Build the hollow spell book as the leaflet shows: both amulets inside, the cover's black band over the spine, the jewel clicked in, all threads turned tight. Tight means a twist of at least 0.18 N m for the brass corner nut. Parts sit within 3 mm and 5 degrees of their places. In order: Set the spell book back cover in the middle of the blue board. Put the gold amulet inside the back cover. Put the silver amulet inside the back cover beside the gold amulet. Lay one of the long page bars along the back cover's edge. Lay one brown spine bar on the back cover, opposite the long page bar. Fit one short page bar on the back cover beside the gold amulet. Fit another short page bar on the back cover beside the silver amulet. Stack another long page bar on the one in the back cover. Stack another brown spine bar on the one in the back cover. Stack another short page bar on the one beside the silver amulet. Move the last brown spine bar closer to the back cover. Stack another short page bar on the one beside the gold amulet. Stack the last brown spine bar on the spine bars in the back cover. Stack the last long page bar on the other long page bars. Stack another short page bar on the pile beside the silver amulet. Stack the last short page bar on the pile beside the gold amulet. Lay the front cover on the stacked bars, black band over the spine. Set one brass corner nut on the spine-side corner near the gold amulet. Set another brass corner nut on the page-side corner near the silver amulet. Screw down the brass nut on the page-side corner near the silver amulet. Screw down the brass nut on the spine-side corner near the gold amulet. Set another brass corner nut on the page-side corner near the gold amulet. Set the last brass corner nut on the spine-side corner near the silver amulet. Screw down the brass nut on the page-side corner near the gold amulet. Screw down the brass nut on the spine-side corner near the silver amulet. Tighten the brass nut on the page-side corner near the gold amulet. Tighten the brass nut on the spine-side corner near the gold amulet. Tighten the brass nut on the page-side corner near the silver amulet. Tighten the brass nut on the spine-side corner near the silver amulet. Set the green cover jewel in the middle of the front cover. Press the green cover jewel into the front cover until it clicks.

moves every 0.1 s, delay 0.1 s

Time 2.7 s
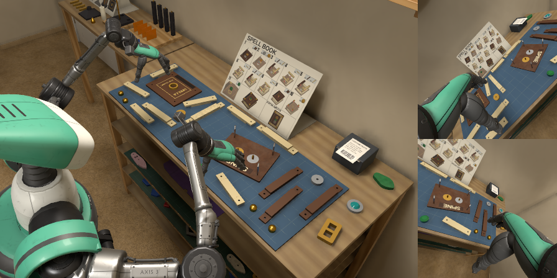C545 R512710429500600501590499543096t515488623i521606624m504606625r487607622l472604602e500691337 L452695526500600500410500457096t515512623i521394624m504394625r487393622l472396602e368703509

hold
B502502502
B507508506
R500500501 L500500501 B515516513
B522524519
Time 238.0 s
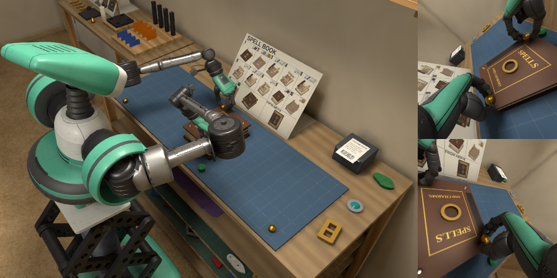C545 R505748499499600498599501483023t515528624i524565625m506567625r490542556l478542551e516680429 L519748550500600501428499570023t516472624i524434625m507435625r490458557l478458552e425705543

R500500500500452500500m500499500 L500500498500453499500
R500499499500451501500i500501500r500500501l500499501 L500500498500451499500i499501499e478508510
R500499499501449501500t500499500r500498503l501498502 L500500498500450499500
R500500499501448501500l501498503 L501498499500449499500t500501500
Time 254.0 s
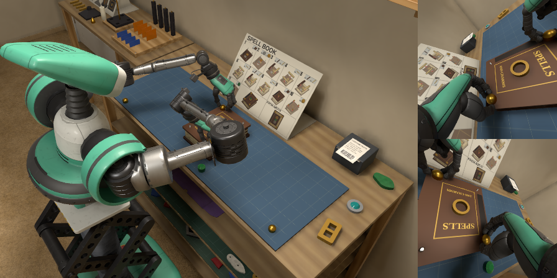C545 R505749498499600495598502518024t516528624i524566625m507568625r490543556l478542551e517679424 L519749550501600503408499540024t515472624i523433625m505435624r490457556l478458551e417709548

R500500499501450501500 L501500499500449499500i500499500
R500500499501448501500i500499500 L502500500500448499500
R500500500501448501500e501502457 L501500501500449500500
R500500500501450501500 L501500500500449500500t501499500i500501500
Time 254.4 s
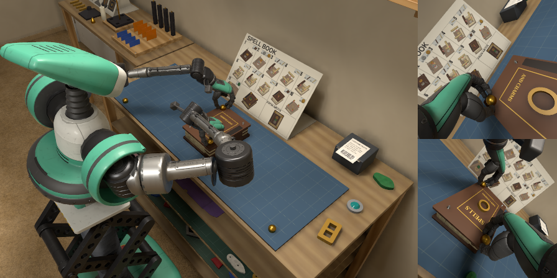C545 R505749498502600495567502575024t516528624i524566625m507568625r490543556l478542551e520680405 L519749550499600503403500476025t514473624i523432625m505435624r490457556l478458551e411712551

R500500500501453501500 L501500499500452500500t502499500
R501500500502457501500 L501499500501457500500i500502500
R501500500502461501500 L501500500501460500500t503498500e529492480
R502500501501462501500t500502499 L501500500500461500500
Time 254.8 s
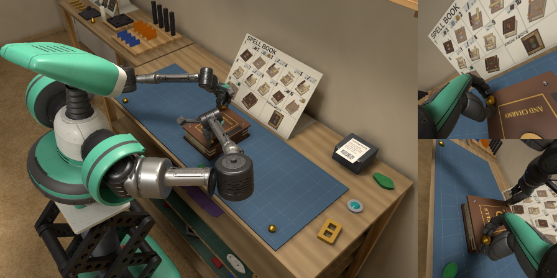C545 R505749498504600497503502600024t516528624i524565625m507568625r490543556l478542551e520680394 L518749550498600502440500420025t514474625i523433625m505435624r490457556l478458551e421713544

R501499501501461501500e502520506 L501500500500461501500
R500499501501463501500t499500500i500498501m500496500r500497510l501497509 L500500501500463501500i500502500m501501501r500502510l501503509
R500500501501471501500t499502500i500501500m500498499l501497508 L500500500500471501500t500499499i500503500m501502501
R500500501500483501500t499506499i500499500m500497499r500499506l501498505 L499500500500483501500t500497499i500499500m501498501
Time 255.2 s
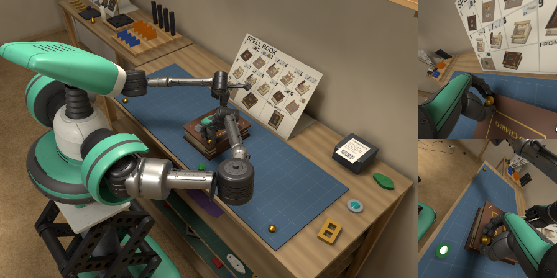C545 R505749498504600501445501584024t516527624i524564625m507566625r490540561l479540556e520686395 L519749550498600500498500400024t515474625i523435625m506435625r490459561l479461555e433709533

R499500501499499501500t500511497i499497498m500497498r500501498l500501498 L499500500500499501500t501493499i500500499m500499500r500500502l500500501
R499499501499515500500r500500497l501500497 L499500500500514500500t501489498i500502499m500501499r500500497l500500498
R499499500500529499500t500507498i500498499r500500497l501501497 L499500500500528500500t501488497i500504499m500504498l501500497e478507527
R499499500500537499500t501505499i500498500r500500497l501501498 L499499501500537500500r500500497
